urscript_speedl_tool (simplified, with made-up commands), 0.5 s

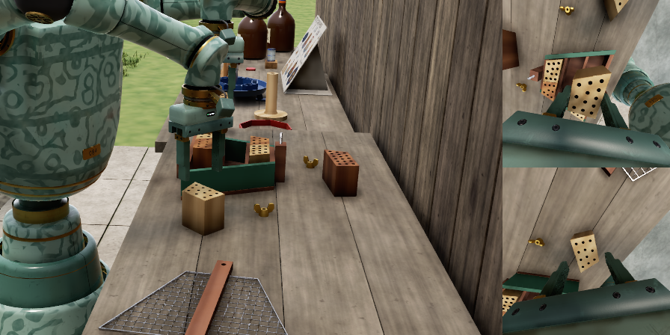R -76 404 1141, 0 100 0, -71 0 -71, 68. L -64 322 1361, 0 100 -1, -100 0 -8, 54. Base. Camera 518, 1 33 94, 100 -4 0

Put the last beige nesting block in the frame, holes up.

right: speedl(in_tool([0.005, 0.001, 0.066, 0.00, 0.00, 0.00]), a=5)
right: rq_move(98)
left: speedl(in_tool([0.000, 0.000, 0.000, 0.00, 0.00, 0.00]), a=5)
left: rq_move(153)
set_base([0.000, 0.000, 0.000])
